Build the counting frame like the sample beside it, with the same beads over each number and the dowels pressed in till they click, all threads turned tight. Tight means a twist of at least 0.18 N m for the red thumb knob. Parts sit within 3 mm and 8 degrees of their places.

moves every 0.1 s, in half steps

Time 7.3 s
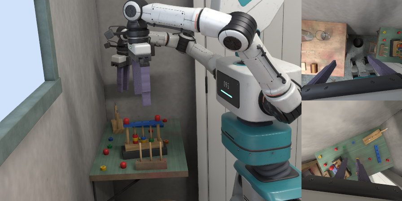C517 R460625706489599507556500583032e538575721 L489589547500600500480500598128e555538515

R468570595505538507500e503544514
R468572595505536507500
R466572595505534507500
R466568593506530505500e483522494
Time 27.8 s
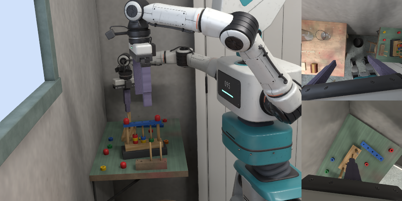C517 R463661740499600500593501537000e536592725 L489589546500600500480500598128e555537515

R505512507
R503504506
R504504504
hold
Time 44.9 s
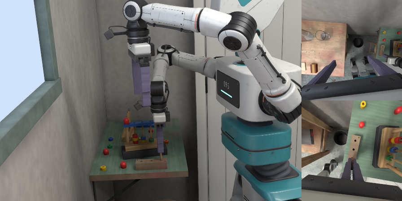C517 R501670634500600500496500600006e515584705 L489589547500600500480500598128e555538515

R505414513500504500500
R512410535500512500500
R524426563500520498500
R535456590502524498500e583516575
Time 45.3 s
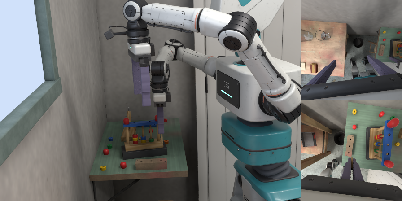C517 R504652641499600499505501600006e525581714 L489589547500600500480500598128e555538515

R539482605502526498500e598538579
R541496611502530498500e609562574
R539502613502532498500
R535504612502534498500
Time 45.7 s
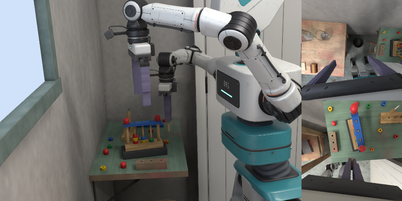C517 R513649665500600499527501596006e549593730 L489589547500600500480500598128e555537515

R524502613502536498500
R508504617502536498500e592568510
R484504615502536498500e564540503
R459504608504538500500e534502502
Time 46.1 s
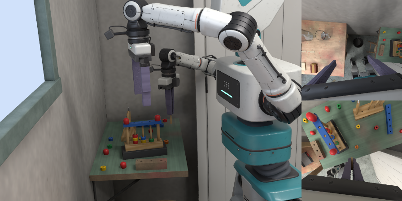C517 R514649690500600498552501586006e570607734 L489589547500600500479500598128e555538515

R438504596504538500500
R417502582504538500500
R400502568504536500500
R392504555502534502500
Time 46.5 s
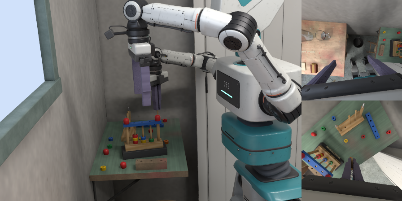C517 R498650708501600499574500568006e565602734 L489589547500600500480500598128e555538515

R390504549502534502500
R389504547504532502500
R391518545504528502500
R397536542502526502500
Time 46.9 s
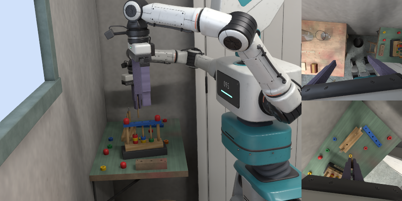C517 R474651718501600499588500548006e547595730 L489589547500600500480500598128e555538516

R418556534502520502500
R452576521504514502500e462496480
R479576510504508502500
R491558505
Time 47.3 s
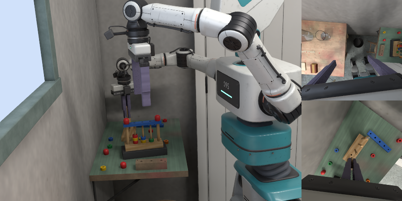C517 R462665723500600500593500538006e537593725 L489589547500600500480500598128e555538516

R498540502
R500518500
R500504500
hold
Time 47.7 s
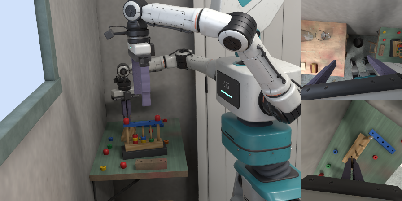C517 R462670723500600500593500538006e537594725 L489589547500600500480500598128e555538516

hold
R498506502
R498512502
R500514500
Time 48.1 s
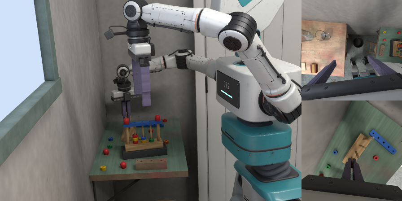C517 R462672723500600500593500538006e536595725 L489589547500600500480500598128e555538516

R500514500
R500514500
R500516500
R500520500
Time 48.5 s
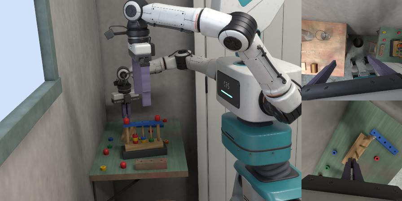C517 R462675723500600500593500538006e536595725 L489589546500600500480500598128e555538516

R500524500
R500526500
R500530502
R500534502
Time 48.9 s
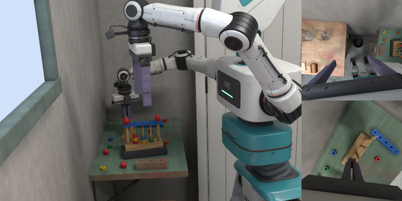C517 R462676723500600500593500538006e535596724 L489589546500600500480500598128e555538516

R500536502
hold
hold
R500526502
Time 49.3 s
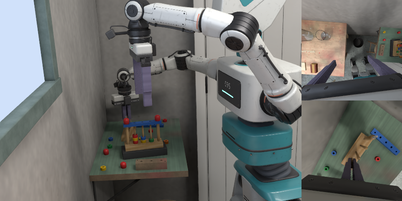C517 R462676723500600501593500538006e535596724 L490589546500600500480500598128e555538515

R500516502
R500508502
R500502502
hold
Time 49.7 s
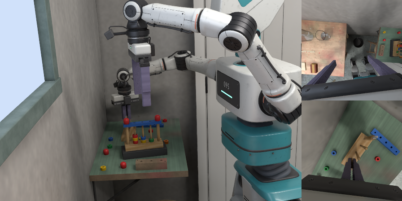C517 R462676723500600500593500538006e536596724 L489589547500600500479500598128e555538516

hold
R500502500500502500533
hold
R500502500500500500500
hold
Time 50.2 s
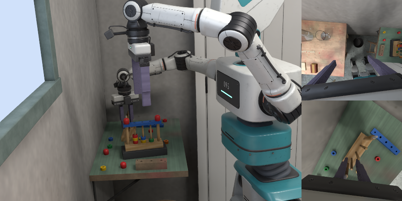C517 R462677723500600500593500537040e536596724 L489589547500600500480500598128e555538516

hold
hold
R500496500
R500478500
R500456500
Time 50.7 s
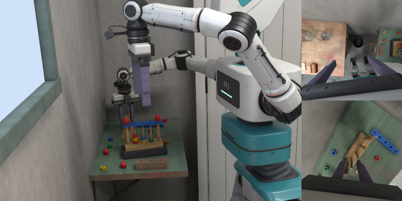C517 R462675723500600500593500537039e536596725 L489589547500600500480500598128e555538516

R500434500
R498420500500498500500
R484414496502488500500
R465424490506476501500
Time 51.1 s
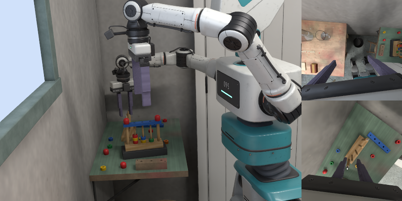C517 R460658723500600500591500541039e536592724 L489589547500600500480500598128e555538516

R440474482508464503500
R424530472508454505500e440490458
R430564459507448507500
R445574446509444509500
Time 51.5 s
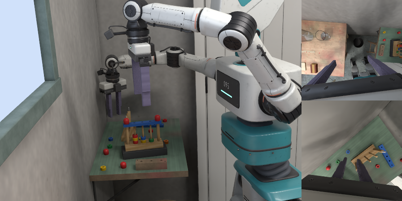C517 R446660717495600505573500569039e524590716 L489589547500600500480500598128e555537516

R467576434509444511500
R481572428505448511500
R491562431503458508500
R498550438501470506500
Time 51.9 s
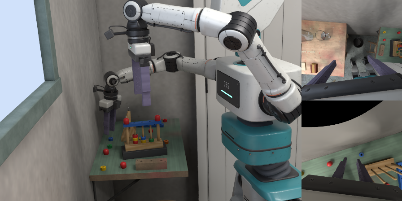C517 R441676702486599507541499591039e522595714 L489589547500600500480500598128e555538516

R501538452500480504500
R504526466500488502500
R502512482500494502500
R500504496
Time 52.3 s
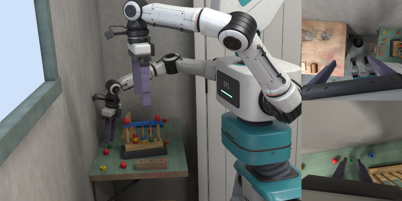C517 R441682694483598506531500595039e521597714 L489589547500600500480500598128e555538515

hold
hold
hold
hold
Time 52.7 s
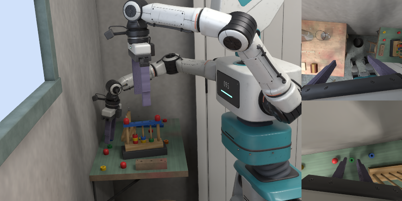C517 R441682694483598505531500595039e521597714 L489589547500600500480500598128e555538515

R500516500
R500532500
R500534500
R500526500
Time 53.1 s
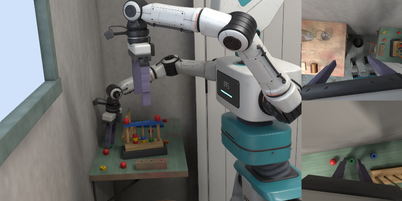C517 R441688694484598505531500595039e520599713 L489589547500600500480500598128e555538515

R500514500
R500504500
hold
hold
R500500500500500500460
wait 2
